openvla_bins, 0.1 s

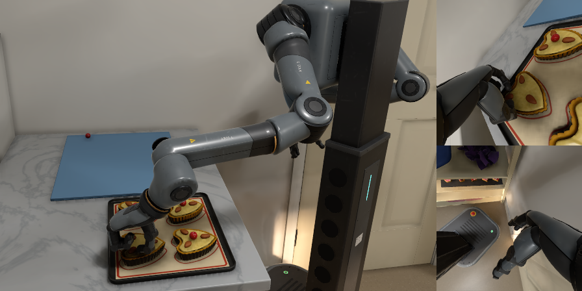R 340 18 1697, 34 94 -3, -77 30 56, 96, tips 17 -13 122, 29 106 123, 6 107 125, -18 107 121. L -186 227 959, -3 92 38, 98 11 -17, 11, tips 18 -27 108, 26 -65 109, 6 -44 71, -13 -41 63. Base. Camera 1432, 4 -92 -38

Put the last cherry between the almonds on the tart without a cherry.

128 128 128 128 128 128 255 128 128 128 128 128 128 128 128 128 128 128 128 128 126 127 128 128 128 31 128 128 128 128 128 128 128 128 128 128 128 128 128 128 128
